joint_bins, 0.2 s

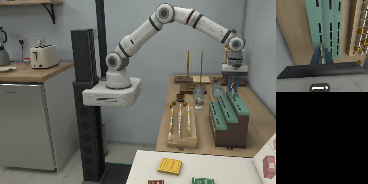R joints 16 45 73 0 62 -106, 688 -180 204, 0 0 -100, -100 0 0, 18. Torso joints 541. Base. Camera 445 -1396 577, -18 93 -31, 98 18 -3

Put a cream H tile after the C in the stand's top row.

130 121 127 128 136 126 42 128 128 128 128
